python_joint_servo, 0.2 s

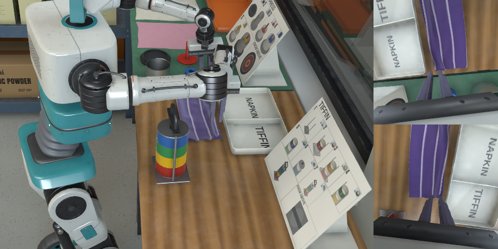R joints 91 14 -105 74 95 -76 -14, 523 -60 82, 0 0 -100, 96 -29 0, 18. L joints 85 28 -94 67 86 -77 -67, 599 187 83, 10 -3 -99, -95 29 -10, 18. Torso joints 384. Base. Camera -258 -1398 1222, 36 71 -61, 91 -40 7
right.servo_j([1.594, 0.253, -1.833, 1.294, 1.665, -1.329, -0.245])
right.gripper.move(0.018)
left.servo_j([1.477, 0.487, -1.634, 1.171, 1.499, -1.345, -1.176])
left.gripper.move(0.018)
torso.move(0.384)
base.move(0.000, 0.000, 0.000)

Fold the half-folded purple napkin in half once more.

right.servo_j([1.601, 0.268, -1.831, 1.319, 1.665, -1.332, -0.236])
left.servo_j([1.477, 0.489, -1.635, 1.184, 1.497, -1.348, -1.182])
left.gripper.move(0.050)
